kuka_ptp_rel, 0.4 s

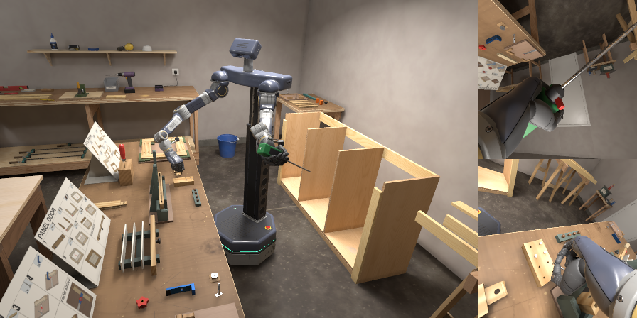R joints 22 61 -80 45 100 -69 -85, 547 -72 82, 0 0 -100, -13 99 0, 0, tips 18 39 106, 20 53 108, 6 45 65, -10 42 58, -22 41 52. L joints 38 55 -5 67 -30 -50 -125, 572 702 456, 25 90 36, -50 -20 84, 0, tips 16 -36 120, 20 -50 122, 5 -43 120, -12 -44 119, -29 -56 109. Torso joints 664. Base. Camera 1452 1283 924, -66 -62 -42, -70 72 3

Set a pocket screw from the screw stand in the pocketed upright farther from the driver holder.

R: PTP_REL {A1 0.70, A2 -0.14, A3 -0.06, A4 0.59, A5 -0.04, A6 -0.10, A7 -0.12}
L: PTP_REL {A1 -0.21, A2 -0.27, A3 -0.09, A4 0.99, A5 -0.11, A6 -0.62, A7 -0.14}
SET_base({forward -11.3, left -38.4, turn_left -2.43})
